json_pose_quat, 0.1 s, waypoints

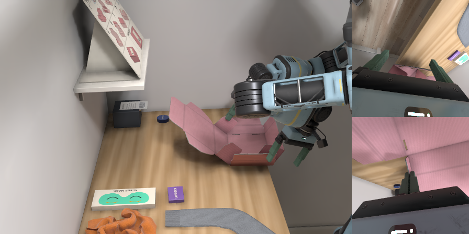R 533 -226 862, 54 17 -82, -31 95 0, 2. L 276 33 859, 42 13 -90, 67 63 40, 108. Base. Camera 79 1449 1716, 34 -83 -44, -93 -35 -5
{"right": {"position": [0.533, -0.226, 0.862], "rotation": [0.293, -0.152, 0.943, 0.046], "gripper": 0.002}, "left": {"position": [0.276, 0.033, 0.859], "rotation": [0.165, 0.404, 0.887, 0.151], "gripper": 0.108}, "base": [0.000, 0.000, 0.000]}

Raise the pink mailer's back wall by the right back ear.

{"right": {"position": [0.510, -0.233, 0.845], "rotation": [0.318, -0.154, 0.934, 0.054], "gripper": 0.000}, "left": {"position": [0.277, 0.032, 0.859]}}
